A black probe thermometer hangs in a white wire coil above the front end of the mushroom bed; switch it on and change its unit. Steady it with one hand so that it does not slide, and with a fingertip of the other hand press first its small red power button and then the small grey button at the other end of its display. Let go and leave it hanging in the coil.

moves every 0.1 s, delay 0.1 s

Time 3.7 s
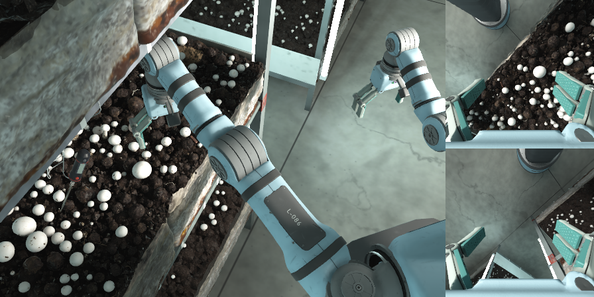C552 R610746480500600500406500467120e630708426 L472707422500600500406500467120e509667378

hold
L493501499499502504500
L481504497497504511500
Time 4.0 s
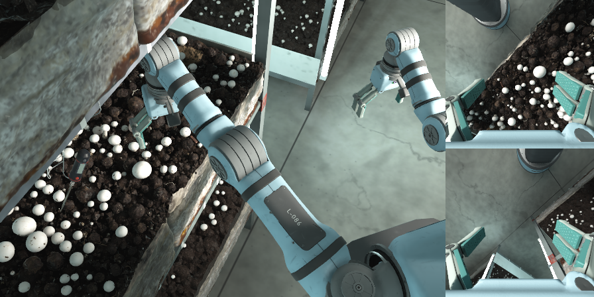C552 R610746480500600500406500467120e630708426 L472707422500600500406500467120e509667378

L473505497496506515500
L472504496496507516500
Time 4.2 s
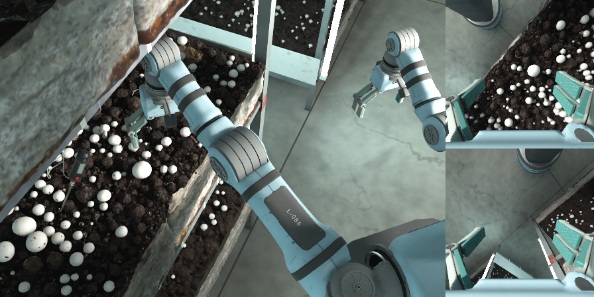C552 R610746480500600500406500467120e630707426 L467708421491600497405491470120e509669378

L470502495495509519500
L466501494493511524500
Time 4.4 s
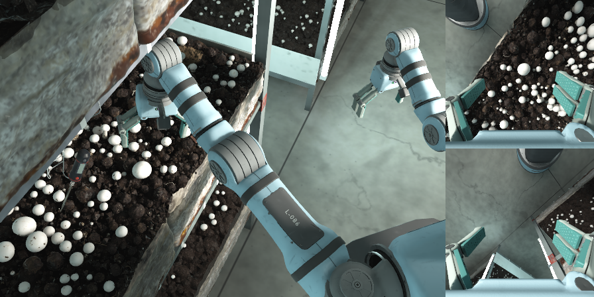C552 R610746480500600500406500467120e629707426 L461708420480598496405479476120e508673379

L465499492492513526500
L468496491491514527500
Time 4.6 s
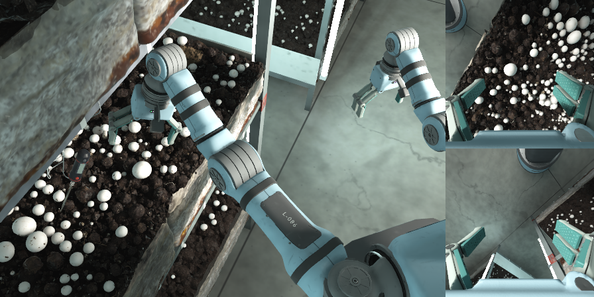C552 R610746480500600500406500467120e629707426 L454708419463592493409462485120e508682381

L473494488490514527500
L478492485489513526500
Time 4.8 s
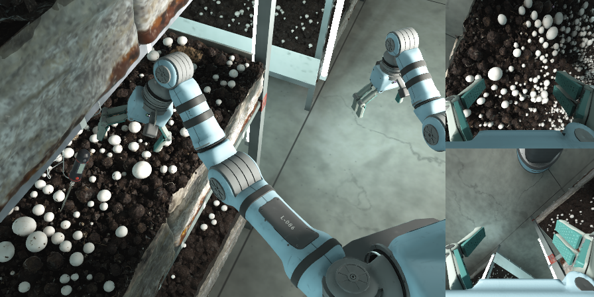C552 R610746480500600500406500467120e629707426 L448707417446584492416445497120e508691381

L482491481488512526500
L486490477486512526500
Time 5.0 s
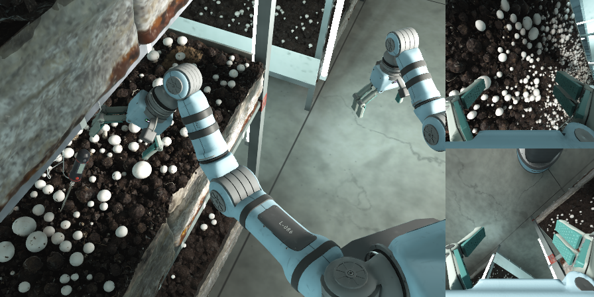C552 R610746480500600500406500467120e629707426 L444705414431572492428432510120e508701380

L491490473485511525500
L494490469483510524500
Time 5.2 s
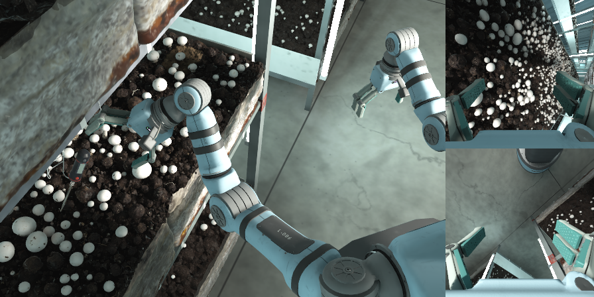C552 R610746480500600500406500467120e629707426 L441703409418557493443421523120e508711377

L497489467481508523500
L500488465479507523500
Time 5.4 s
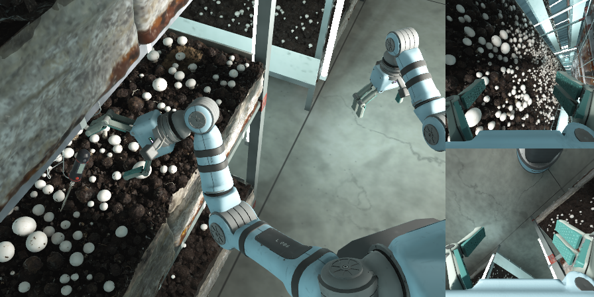C552 R610746480500600500406500467120e630707426 L440701403410542494458417536120e508720372

L502488465478505521500
L504488465477503520500
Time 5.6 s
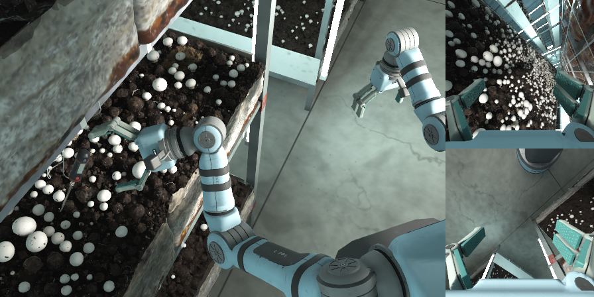C552 R610746480500600500406500467120e630707426 L441699396404527494474418550120e507728365

L505487467476502520500
L506486469475501519500
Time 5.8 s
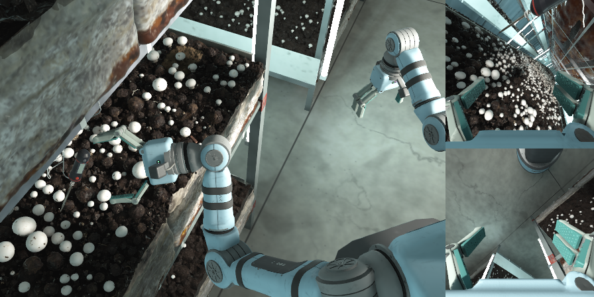C552 R610746480500600500406500467120e630707426 L442696389401512493486424564120e506734357

L506486472474500518500
L507485475473499517500
